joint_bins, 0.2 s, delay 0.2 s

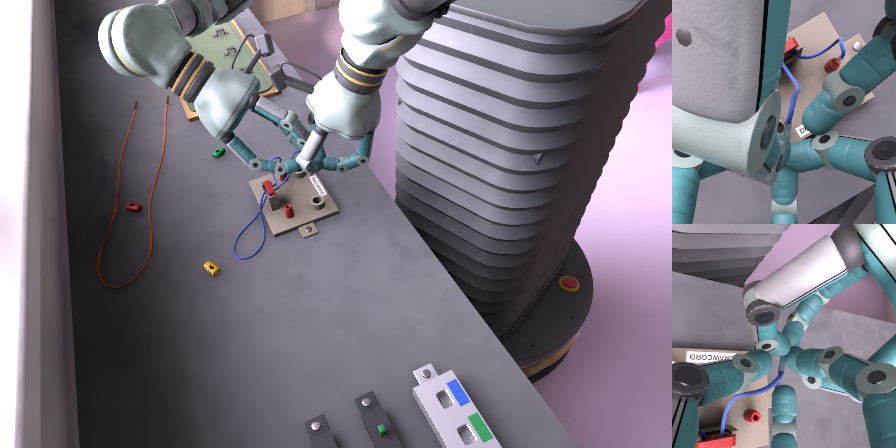R joints 54 38 -51 91 -106 111 145, 435 -114 107, -38 65 -65, 75 64 20, 21, tips 0 -18 147, 16 9 147, -16 9 147. L joints 107 2 -124 115 -128 49 -2, 419 -91 83, 23 -32 -92, -44 -88 20, 1, tips 0 9 132, 8 -4 132, -7 -4 132. Torso joints 302. Base. Camera 753 303 527, -44 -50 -74, -68 73 -8

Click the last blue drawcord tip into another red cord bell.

128 128 128 128 128 128 128 17 128 130 128 126 127 128 130 127 128 128 128 128 128 128 128 128 0 128 128 128 128 128 128 128 128 128 128 128 128 128
